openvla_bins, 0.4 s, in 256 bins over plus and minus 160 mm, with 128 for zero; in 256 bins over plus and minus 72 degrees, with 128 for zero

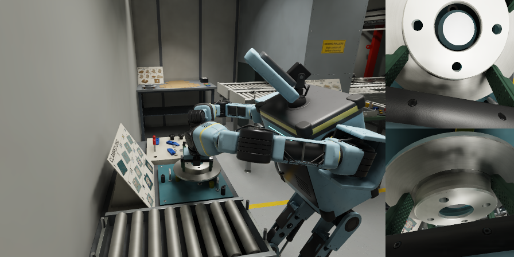R 21 148 1185, 1 100 -9, 100 -1 -3, 110. L 20 183 1093, 3 72 69, 100 -2 -2, 110. Base. Camera 622, -1 -94 -34

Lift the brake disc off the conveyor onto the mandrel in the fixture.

131 142 134 128 128 128 255 131 141 134 128 128 128 255 128 128 128
